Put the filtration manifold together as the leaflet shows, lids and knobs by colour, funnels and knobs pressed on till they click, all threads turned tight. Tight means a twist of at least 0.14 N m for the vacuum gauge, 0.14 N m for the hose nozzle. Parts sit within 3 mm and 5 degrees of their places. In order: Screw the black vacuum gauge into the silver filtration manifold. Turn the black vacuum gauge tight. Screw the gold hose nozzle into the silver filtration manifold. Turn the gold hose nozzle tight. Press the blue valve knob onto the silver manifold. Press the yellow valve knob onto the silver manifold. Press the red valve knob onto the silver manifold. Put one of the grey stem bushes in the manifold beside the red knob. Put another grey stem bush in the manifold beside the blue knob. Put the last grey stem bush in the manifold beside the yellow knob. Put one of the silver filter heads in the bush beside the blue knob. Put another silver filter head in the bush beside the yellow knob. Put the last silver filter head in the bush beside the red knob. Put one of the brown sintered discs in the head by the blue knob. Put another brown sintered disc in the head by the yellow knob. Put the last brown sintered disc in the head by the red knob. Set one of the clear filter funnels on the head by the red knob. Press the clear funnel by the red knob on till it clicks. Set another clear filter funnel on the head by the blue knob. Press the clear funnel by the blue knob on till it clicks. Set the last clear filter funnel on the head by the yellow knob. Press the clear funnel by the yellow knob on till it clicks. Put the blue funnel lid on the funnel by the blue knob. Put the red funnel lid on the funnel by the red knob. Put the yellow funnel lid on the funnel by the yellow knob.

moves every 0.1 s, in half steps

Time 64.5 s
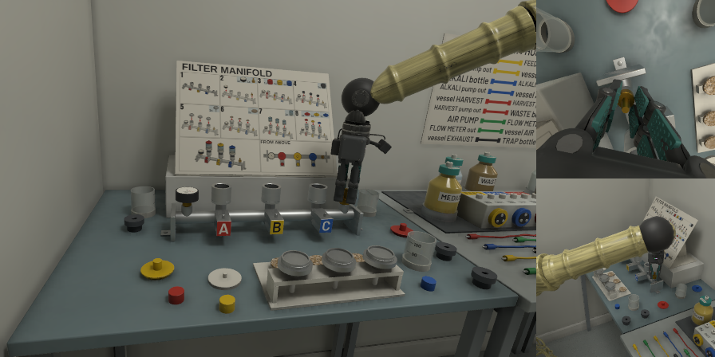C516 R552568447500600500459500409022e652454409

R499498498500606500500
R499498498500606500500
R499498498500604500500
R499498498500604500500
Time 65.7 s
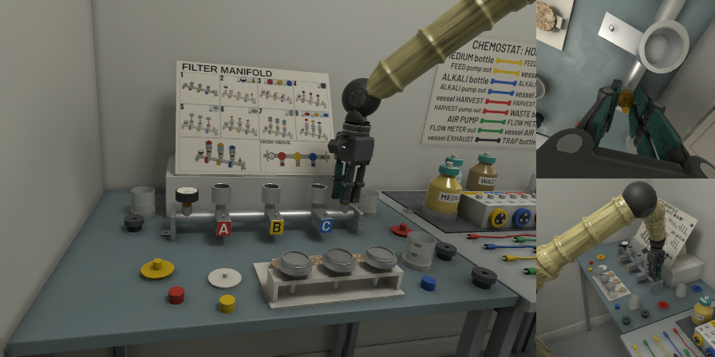C516 R552568447500600500469500595022e631432400

R499496498500590500500
R499496498500574500500
R499496498500558500500
R499496498500544500500
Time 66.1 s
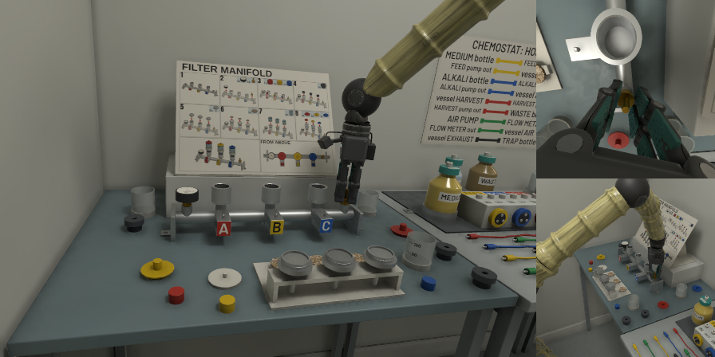C516 R552568447500600500520500598022e623426396

R499496498500526500500
hold
hold
R499496498500500500510
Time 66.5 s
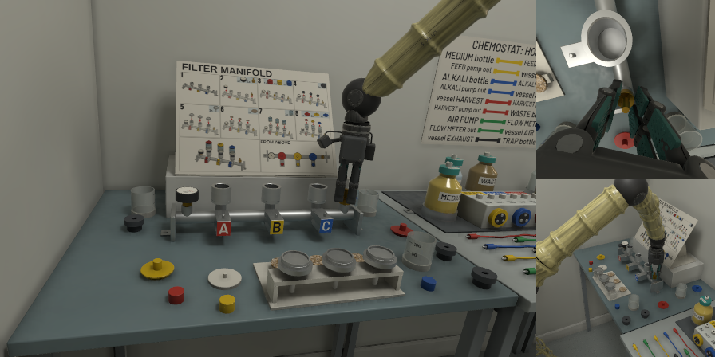C516 R552568447500600500527500596022e621425395

hold
hold
hold
hold
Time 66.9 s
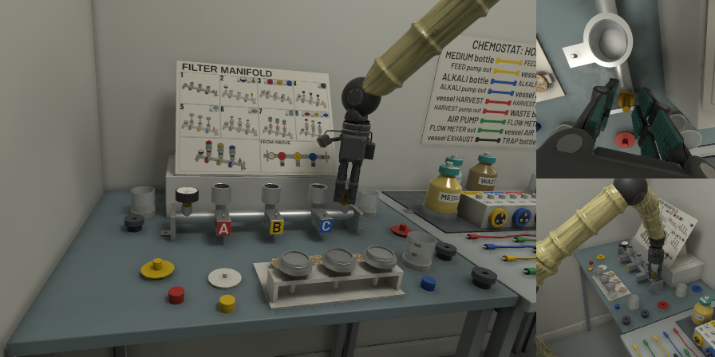C516 R552567447500600500527500596032e621425395

hold
hold
R499492498500462500500
R499482498500422500500e546514512
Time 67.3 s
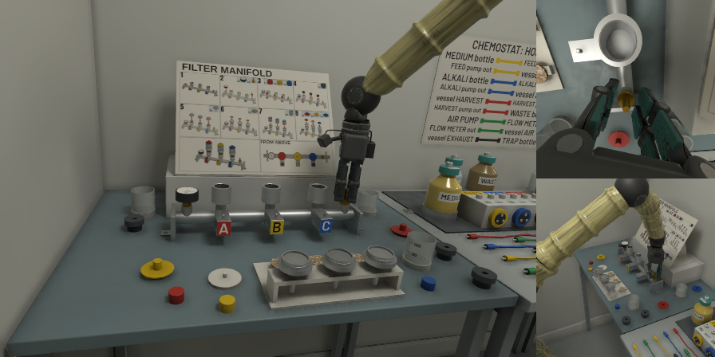C516 R551566447500600500507500600032e623425396

R503472500500410500500
R502462499500410500500
R499452496500410500500
R501450492500408500511
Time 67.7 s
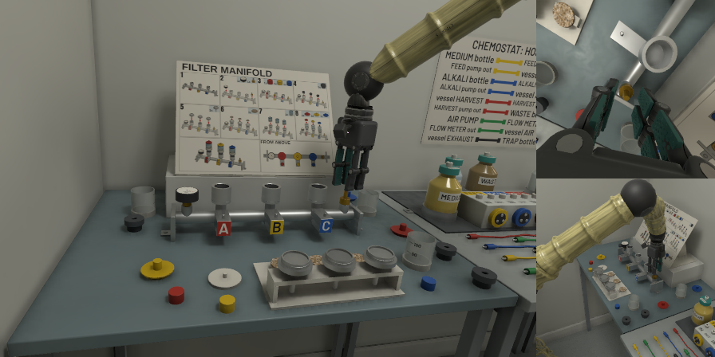C516 R552557446500600500442500581032e636429398

R511460478500408500500
R520476461500410500500
R524492450500410500500
R525502449500408500500
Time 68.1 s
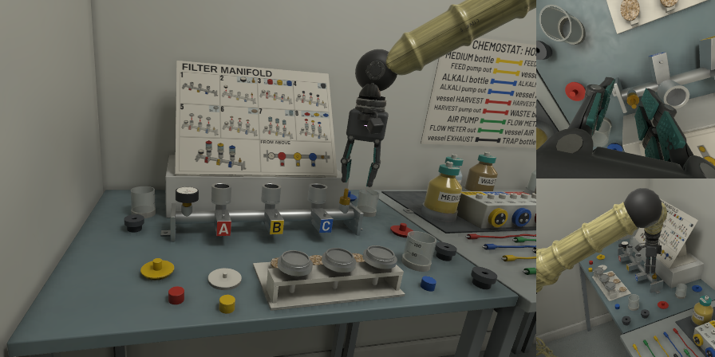C516 R556553438500600500403500525043e650432398

R525508449500408500500
R525510449500410500500
R525512449500410500500
R524512447500410500500
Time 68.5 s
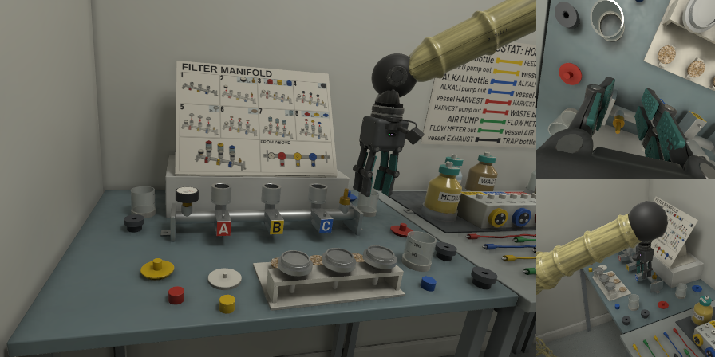C516 R562555427499600501410500457043e662437398

R525512449499410498500
R525512449499408498500
R525512449500408500500
R525514449500410500500
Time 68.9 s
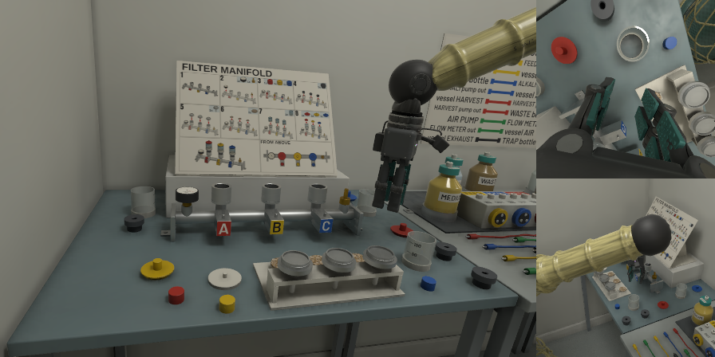C516 R568558416500600501458500409043e672443398

R525514449500410500500
R524514450499410498500
R524512450499410498500
R525512449500408500500
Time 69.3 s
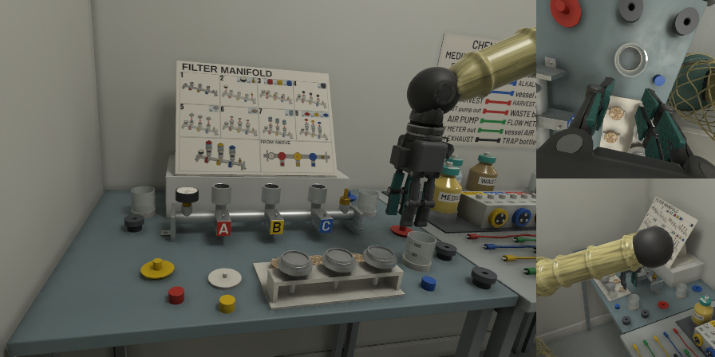C516 R573561405500600500526500403043e680448397

R525514449500408500500
R525516449500410500500
R525518452502410499500
R522522454502410499500
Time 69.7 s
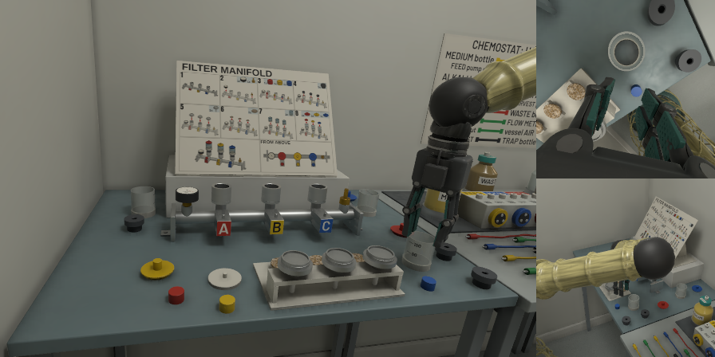C516 R579565394500600501582501442043e687453396

R519532459499410498500
R516540469499408498500
R509542482500408500500
R502538493500416500500e490520513
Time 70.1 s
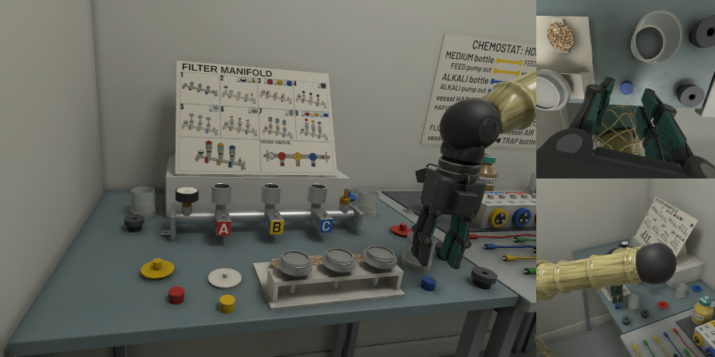C516 R582574388500600500600500507043e688457397

R500530497500448500500
R500520500500482500500
R500508500
hold
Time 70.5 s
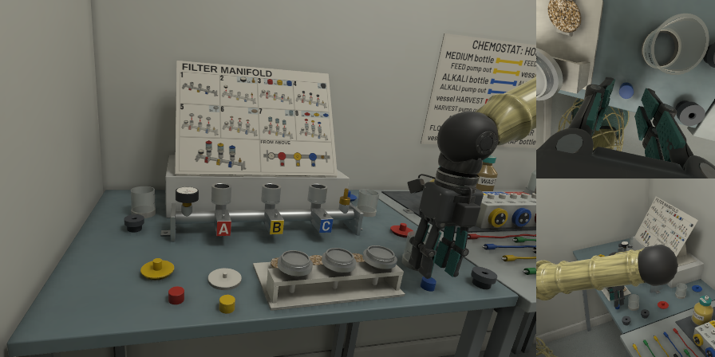C516 R582577388500600500597500523043e686459399

hold
R499500498
R499502498
R498512501
R500524503
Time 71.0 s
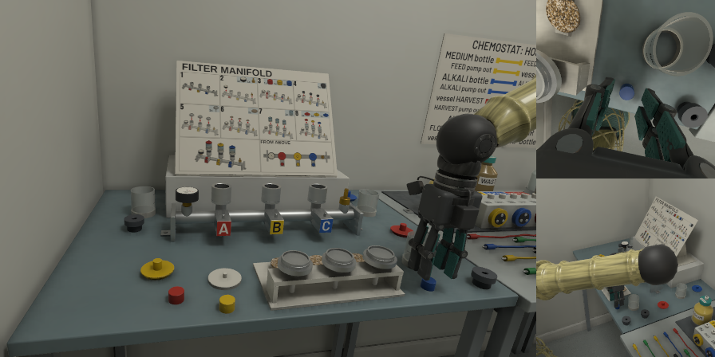C516 R582579388500600500597500522043e685459400

R500528503
R500528500
R499522498
R499516498
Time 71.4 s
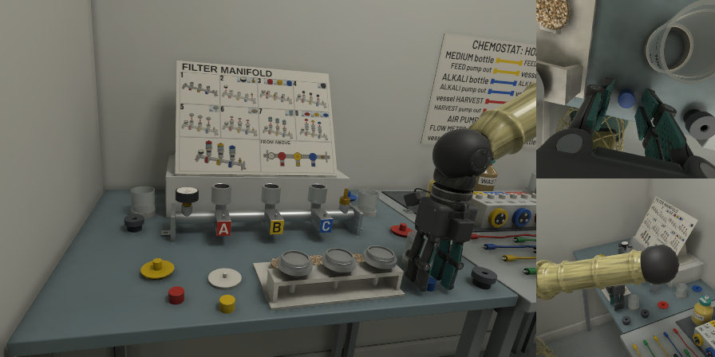C516 R582585389500600500597500522043e683461402

hold
hold
R502500499500500500468
hold
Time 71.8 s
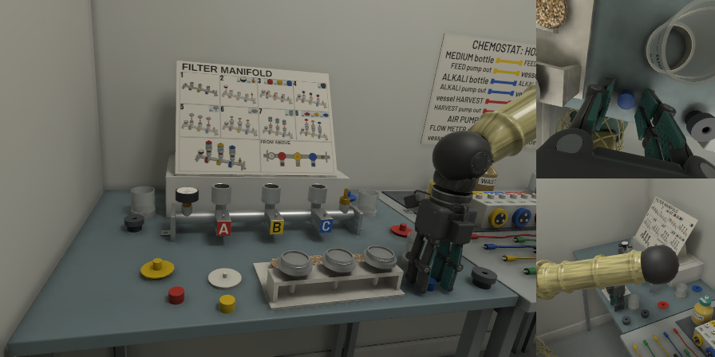C516 R582585388500600500597500522035e682462402

hold
hold
hold
hold
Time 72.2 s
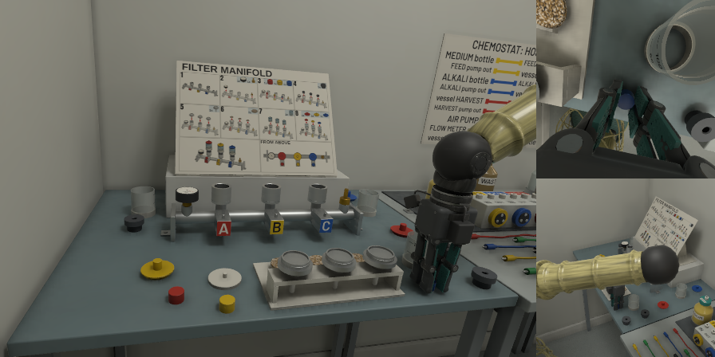C516 R582586388500600500597500522021e682462402

R499484498
R499464498
R499438498
R495420504e528474475
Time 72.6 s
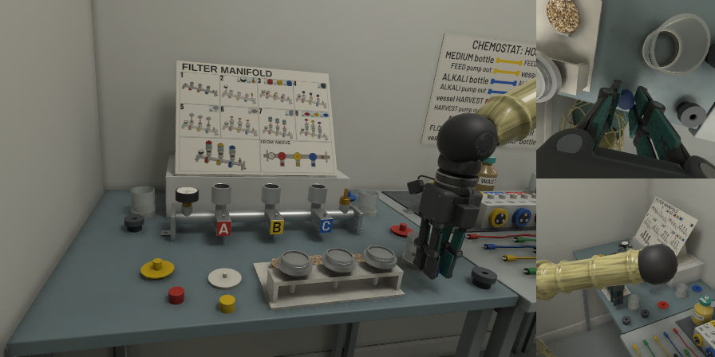C516 R582576388499600500597500522021e686459399

R474418521e503468485
R453430540e469466499
R434450555
R426466565
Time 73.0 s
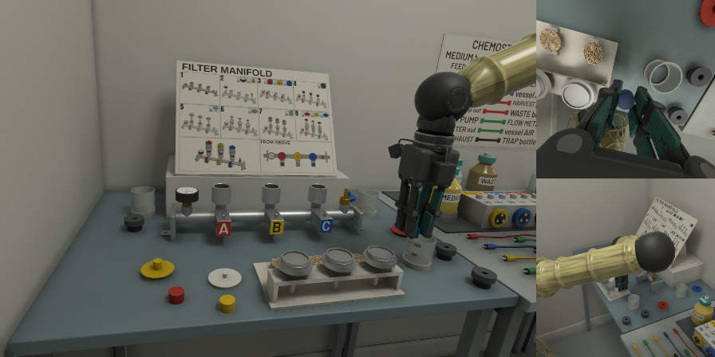C516 R571562398500600500597500522021e681452398

R423472567
R423474567
R423476567
R423476567
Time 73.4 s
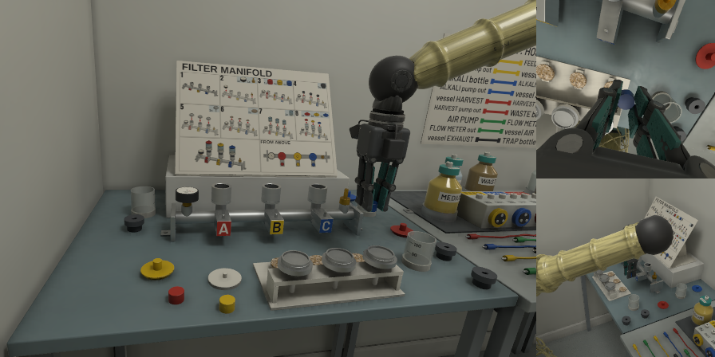C516 R554557413500600499597500522021e665447403

R423476567
R426482565
R437508556
R451534542
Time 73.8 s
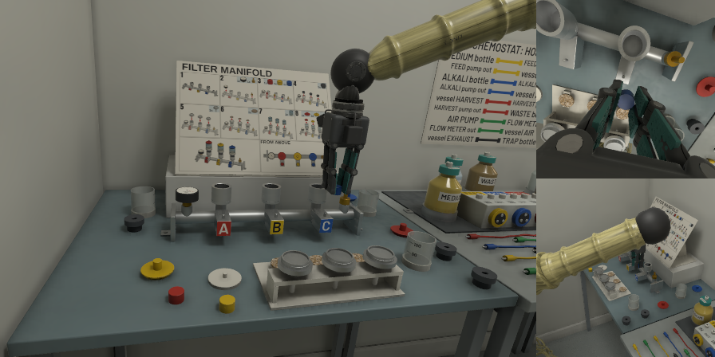C516 R539556426500600499597500522021e649447407

R475550523
R493548508
R502528499
R502508499
